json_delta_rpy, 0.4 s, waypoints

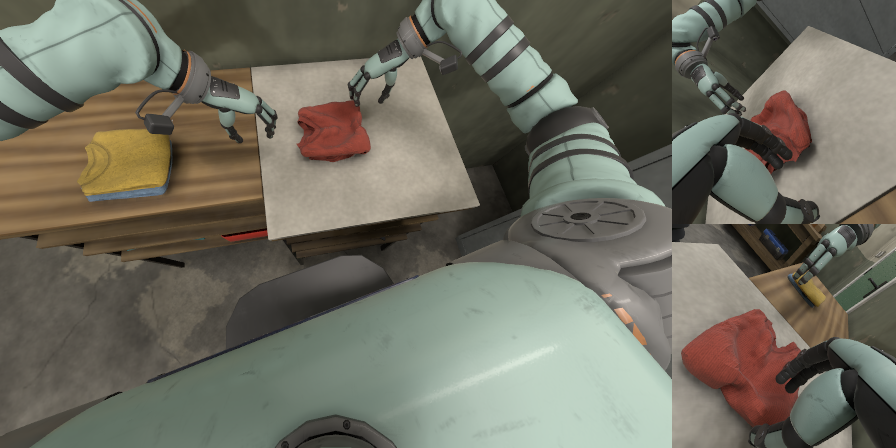R 499 -260 82, 1 6 -100, 15 99 6, 44, tips 13 11 105, 17 67 105, 3 68 105. L 460 5 107, 0 0 -100, 3 100 0, 44, tips 13 -11 105, 18 -68 106, 4 -68 105. Base. Head -20 63. Camera 138 -23 475, 26 -16 -95, -34 -94 6

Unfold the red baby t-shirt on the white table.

{"right": {"position": {"x": 52.2, "y": 142.3, "z": 6.6}, "rotation": {"roll": -27.3, "pitch": 3.9, "yaw": -0.9}, "thumb": {"thumb_x": 0.0, "thumb_y": 0.1, "thumb_z": 0.0}, "index": {"index_x": 0.0, "index_y": -0.1, "index_z": 0.0}, "middle": {"middle_x": 0.0, "middle_y": 0.3, "middle_z": 0.0}}, "left": {"position": {"x": -5.5, "y": -68.0, "z": -50.3}, "rotation": {"roll": -24.9, "pitch": 0.7, "yaw": -7.1}, "grip": 0.54, "thumb": {"thumb_x": -0.2, "thumb_y": 0.7, "thumb_z": 0.1}, "index": {"index_x": 0.0, "index_y": 0.1, "index_z": 0.0}, "middle": {"middle_x": 0.1, "middle_y": -0.7, "middle_z": -0.4}}, "base": {"forward": 0.0, "left": -0.1, "turn_left": 0.0}}
